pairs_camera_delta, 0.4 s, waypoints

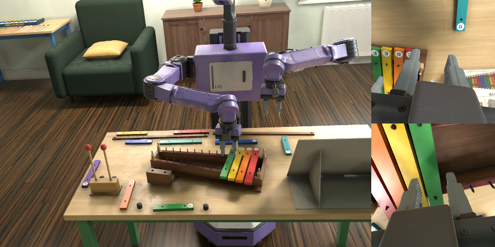R 176 117 1471, 9 87 48, -95 -8 31, 38. L 360 -44 1509, 8 87 48, 95 9 -31, 38. Base. Camera 913, -8 -87 -48

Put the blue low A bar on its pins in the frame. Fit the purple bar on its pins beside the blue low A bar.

R: position x=-100 y=-54 z=+10 rotation rx=-0.5 ry=-1.9 rz=-1.2 grip=+5 | L: position x=-14 y=+10 z=+20 rotation rx=-0.8 ry=-10.7 rz=-6.2 grip=+2 | base forward=+0 left=+0 turn_left=+0.0
